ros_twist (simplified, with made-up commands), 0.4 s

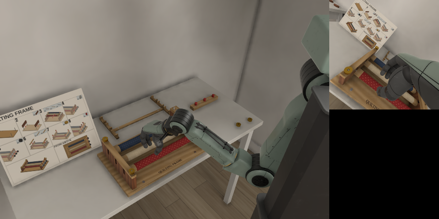R 227 480 989, 2 3 -100, 69 72 3, 37, tips 19 28 148, 31 84 150, 8 84 150, -13 49 80. Base. Camera -599 398 1871, 77 4 -63, 8 -100 4

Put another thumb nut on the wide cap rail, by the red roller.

twist: {linear: {x: 0.187, y: -0.149, z: 0.001}, angular: {x: -0.01, y: 0.00, z: 0.19}}
gripper: {position: 0.036}
thumb: {thumb_x: 0.000, thumb_y: 0.000, thumb_z: 0.000}
index: {index_x: 0.000, index_y: 0.000, index_z: 0.000}
middle: {middle_x: 0.000, middle_y: 0.000, middle_z: 0.000}
ring: {ring_x: 0.000, ring_y: 0.000, ring_z: 0.000}
cmd_vel: {linear: {x: 0.000, y: 0.000}, angular: {z: 0.000}}
